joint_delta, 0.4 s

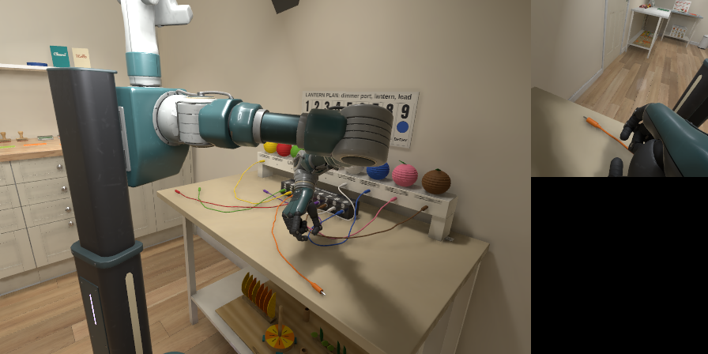R joints 91 85 -118 124 -87 107 67, 215 -390 77, -11 -43 -89, -96 28 -1, 14, tips 17 26 106, 17 68 108, 7 43 74, -10 40 66, -21 39 60. Torso joints 701. Base. Camera -415 -600 442, 84 47 -29, 49 -87 2

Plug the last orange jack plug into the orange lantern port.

R448597474467474435480501t500500500i500500500m500500500r500500500l500500499 B500500500
